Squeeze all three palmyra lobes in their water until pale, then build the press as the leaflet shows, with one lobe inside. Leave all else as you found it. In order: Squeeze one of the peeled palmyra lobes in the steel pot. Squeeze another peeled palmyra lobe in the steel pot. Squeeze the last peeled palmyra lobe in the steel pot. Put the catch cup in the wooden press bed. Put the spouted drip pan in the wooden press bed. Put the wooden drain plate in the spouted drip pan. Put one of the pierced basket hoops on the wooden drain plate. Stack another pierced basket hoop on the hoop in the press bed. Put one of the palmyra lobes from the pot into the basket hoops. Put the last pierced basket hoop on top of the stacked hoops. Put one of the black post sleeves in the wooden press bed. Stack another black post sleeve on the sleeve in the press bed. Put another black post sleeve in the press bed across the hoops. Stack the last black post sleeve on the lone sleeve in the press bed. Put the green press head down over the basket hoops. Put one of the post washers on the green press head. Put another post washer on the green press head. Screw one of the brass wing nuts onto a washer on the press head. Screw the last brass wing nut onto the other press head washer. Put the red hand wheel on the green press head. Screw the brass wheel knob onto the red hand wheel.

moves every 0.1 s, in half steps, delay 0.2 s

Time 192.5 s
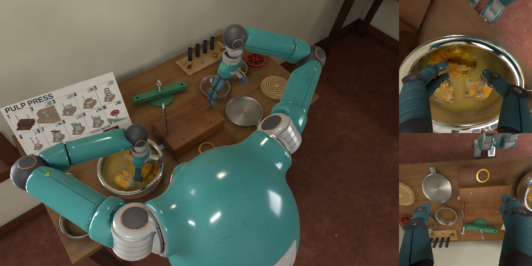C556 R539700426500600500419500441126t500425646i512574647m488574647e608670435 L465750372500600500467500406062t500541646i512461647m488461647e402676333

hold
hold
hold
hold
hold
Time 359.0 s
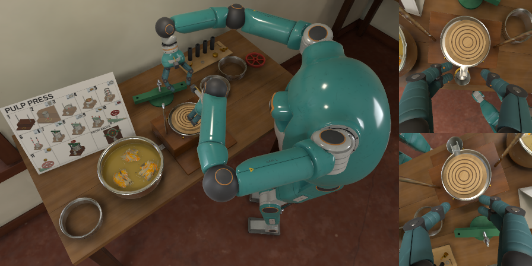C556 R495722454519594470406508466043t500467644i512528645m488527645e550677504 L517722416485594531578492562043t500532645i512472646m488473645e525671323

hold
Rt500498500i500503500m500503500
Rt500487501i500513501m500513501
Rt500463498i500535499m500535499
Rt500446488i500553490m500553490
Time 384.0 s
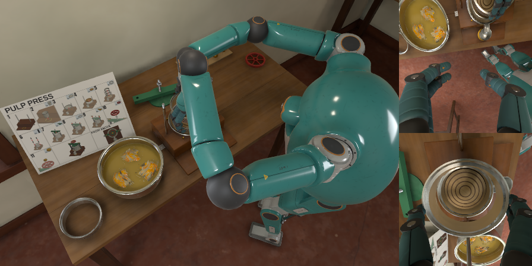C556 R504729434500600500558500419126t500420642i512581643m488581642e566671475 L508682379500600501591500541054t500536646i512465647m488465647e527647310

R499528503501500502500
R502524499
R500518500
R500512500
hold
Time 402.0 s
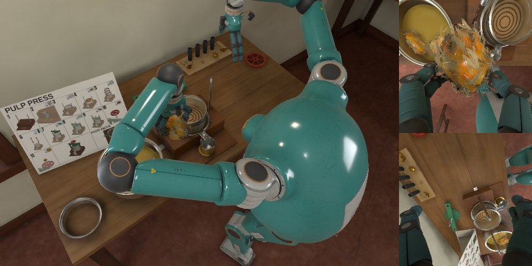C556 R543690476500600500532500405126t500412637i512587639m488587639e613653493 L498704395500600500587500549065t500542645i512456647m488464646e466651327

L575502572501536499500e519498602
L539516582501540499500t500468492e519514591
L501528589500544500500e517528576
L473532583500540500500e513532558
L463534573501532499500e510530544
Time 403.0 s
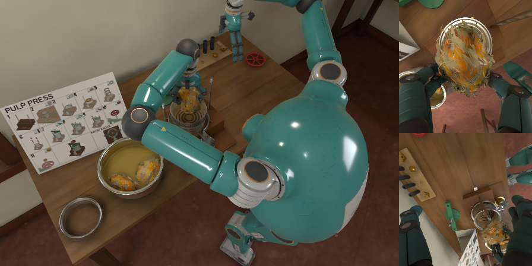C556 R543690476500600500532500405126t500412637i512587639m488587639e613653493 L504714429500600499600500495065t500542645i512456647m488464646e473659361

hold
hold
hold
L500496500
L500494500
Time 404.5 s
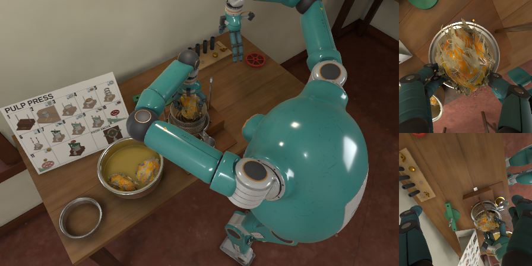C556 R543690476500600500532500405126t500412637i512587639m488587639e613653493 L506732433500600499600499495065t500542645i512456647m488464646e474669365

L500526500
L500514500
hold
hold
hold
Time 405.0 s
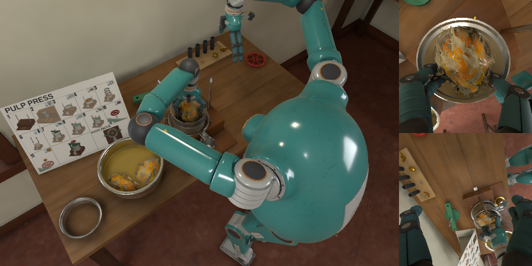C556 R543690476500600500532500405126t500412637i512587639m488587639e613653493 L506737433500600500600500495065t500542645i512456647m488464646e474672365

L500498500
hold
hold
hold
L500498500
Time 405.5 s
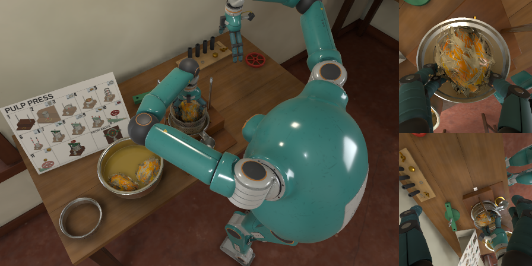C556 R543690476500600500532500405126t500412637i512587639m488587639e613653493 L506737433501600500600499495065t500542645i512456647m488464646e474672365

hold
hold
hold
L500498500
hold
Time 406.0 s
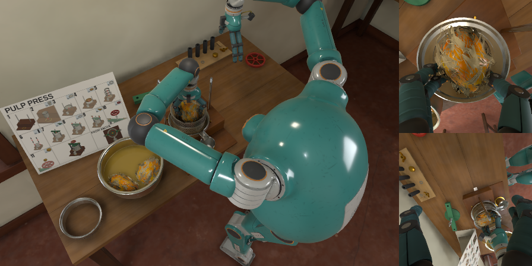C556 R543690476500600500532500405126t500412637i512587639m488587639e613653493 L506737433501600500600499495065t500542645i512456647m488464646e474672365

hold
hold
hold
L500502500t500471493i500525496m500521495
L501504501t500483498i500515499m500510499
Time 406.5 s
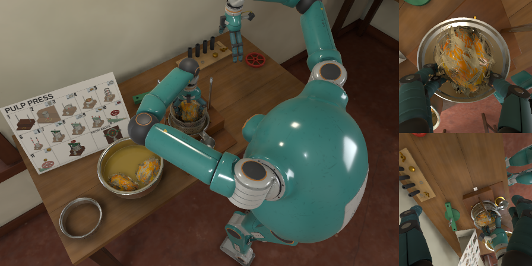C556 R543690476500600500532500405126t500412637i512587639m488587639e613653493 L506737433500600500600499495065t500542645i512456647m488464646e474671365

L501504501t500499500i500502500m500495500
L500504500t500505500i500497500m500489500
Lt500504501m500490500
Lt500503501m500492500
Li500503500m500497500
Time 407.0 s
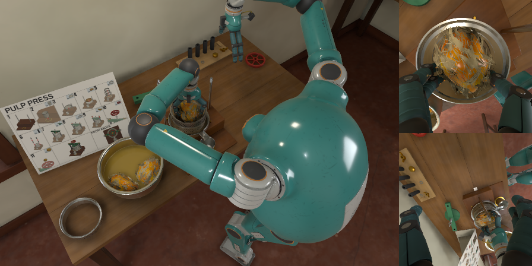C556 R543690476500600500532500405126t500412637i512587639m488587639e613653493 L506738433501600500600499495078t500548645i512450647m488455646e474672365

L501500499
Lt500499500i500501500
L500498500t500494499i500504500m500503500
L500488500t500490499i500506500m500506500
L500466500t500486499i500510500m500509500
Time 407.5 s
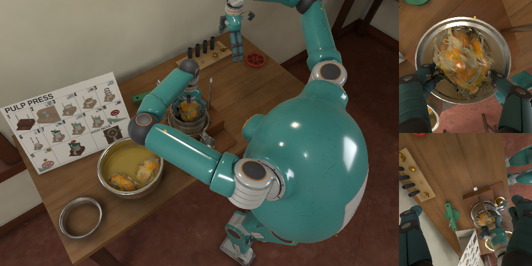C556 R543690476500600500532500405126t500412637i512587639m488587639e613653493 L506738433501600500600499495081t500550646i512450646m488452646e474672365

L501440501
L501414501i500509500m500506500
L501406499t500510500i500496500m500494500
L500408500
L500424500
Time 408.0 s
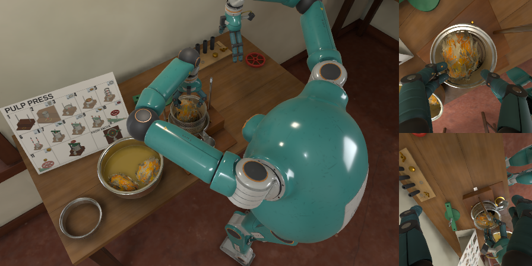C556 R543690476500600500532500405126t500412637i512587639m488587639e613653493 L506721433500600500600500495061t500538645i512459647m488460647e474663364

L500444500t500504500
L500464500
hold
L500496500
hold
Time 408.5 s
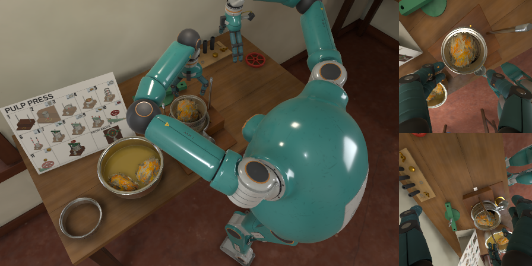C556 R543690476500600500532500405126t500412637i512587639m488587639e613653493 L506707433500600500600500495078t500548645i512454646m488454646e475656364

hold
hold
hold
L497502500
hold
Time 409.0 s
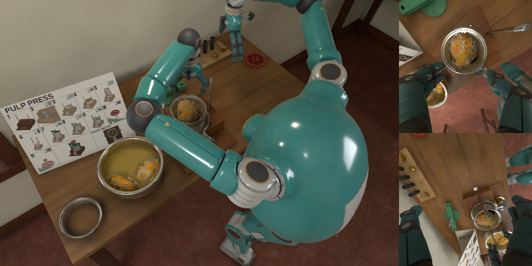C556 R543690476500600500532500405126t500412637i512587639m488587639e613653493 L506707433500600500600500495078t500548645i512454646m488454646e475656364

hold
hold
Lt500502500i500497500m500497500
Lt500516500i500484500m500484500
Lt500535493i500469495m500469495
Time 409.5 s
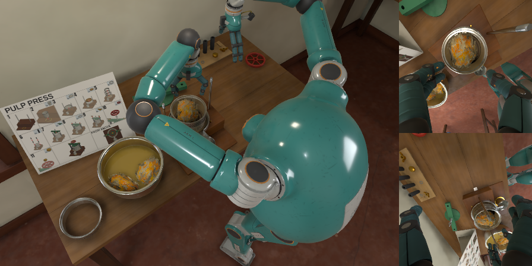C556 R543690476500600500532500405126t500412637i512587639m488587639e613653493 L506708433500600500600500495078t500548645i512453647m488453646e475656364

Lt500546484i500454486m500454486
Lt500539482i500458482m500458482
hold
Lt500511492i500487491
hold
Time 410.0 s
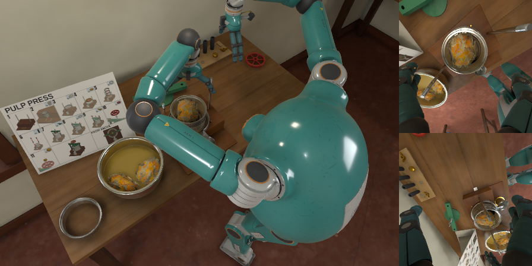C556 R543690476500600500532500405126t500412637i512587639m488587639e613653493 L506708433500600500600500495126t500595632i512402632m488402632e475656364

hold
hold
L476494490500498500500t500493506i500506504m500506504
L449490477500494500500t500489509
L421484463500488500500
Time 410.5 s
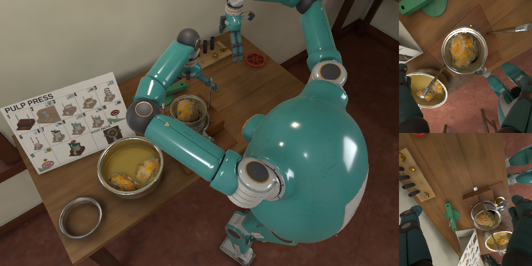C556 R543690476500600500532500405126t500412637i512587639m488587639e613653493 L504707432500600500600500495126t500601627i512400630m488400630e475656363

L404480454500486500500i500505503m500505503
L391476450500484500500i500505502m500505502
L390476449500484500500i500504502m500504502
L391478447500484500500t500498501i500499500m500499500e485488439
L394480444500482500500t500494504i500502502m500502502
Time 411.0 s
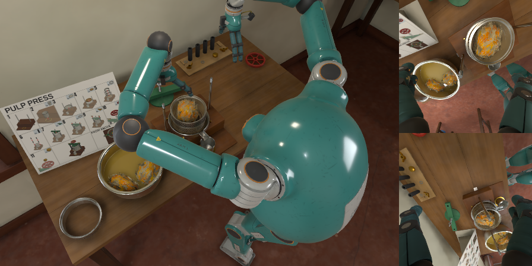C556 R543690476500600500532500405126t500412637i512587639m488587639e613653493 L478702421500600500600500508126t500591635i512409635m488409635e468655347

L396482437500482500500t500498501i500502501m500502501
L398488429499484501500t500495503i500506503m500507503
L406494422499486501500t500503498i500501500m500501500
L410496418500486500500
L411498413500486500500
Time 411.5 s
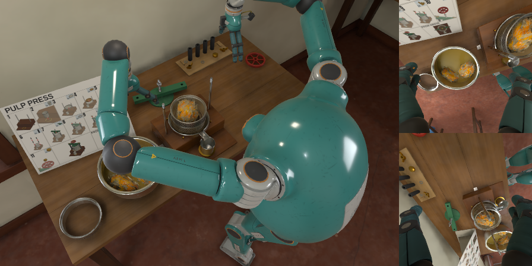C556 R543690476500600500532500405126t500412637i512587639m488587639e613653493 L451698403500600500597499523126t500587637i512412637m488412637e465654331

L413500412499486501500t500502499
L415500412499484501500
L415500412500484500500
L415506412501484501500
L420516411499486501500e506502466
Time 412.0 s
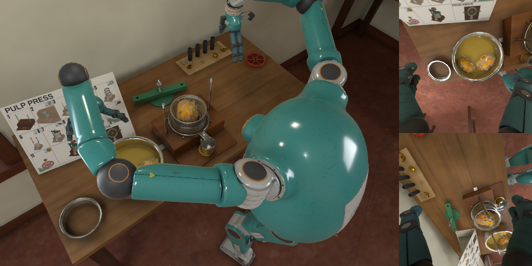C556 R543690476500600500532500405126t500412637i512587639m488587639e613653493 L427698380501600500593499536126t500591635i512410636m488410636e465656317

L434536411499486501500
L448556414500486500500
L468580419500486500500
L482594425499486501500
L490602431500488503500
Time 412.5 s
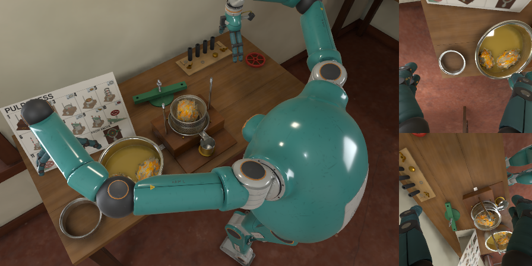C556 R543690476500600500532500405126t500412637i512587639m488587639e613653493 L411710356501600500587499549126t500591635i512410636m488410636e466660306

L495600435501490501500
L496594442500492500500
L496584448500492500500
L497564460500494500500
L499542470500496500500
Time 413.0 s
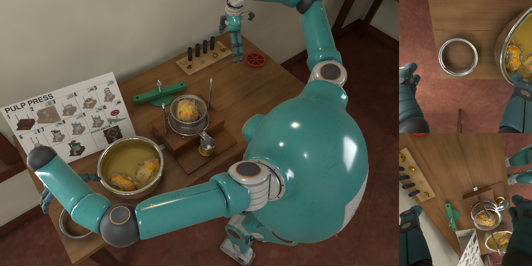C556 R543690476500600500532500405126t500412637i512587639m488587639e613653493 L409736340500600500582500557126t500591635i512410636m488410636e468667294

L500522486
hold
hold
hold
L493526499t500498501
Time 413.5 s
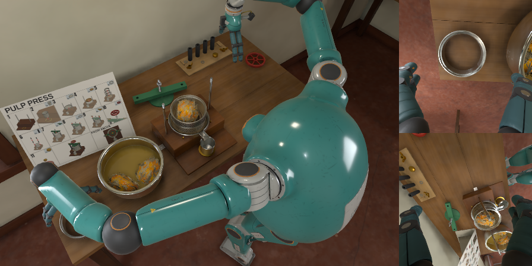C556 R543690476500600500532500405126t500412637i512587639m488587639e613653493 L409741336500600500581500558126t500591635i512410636m488410636e469669293

L489554497499500501500t500493504i500504502m500504502
L489580497t500498501i500501500m500501500
L489586497t500493504i500505503m500505503
L493580499t500489506i500508505m500508505e493534521
L497562500t500486506i500510505m500510505
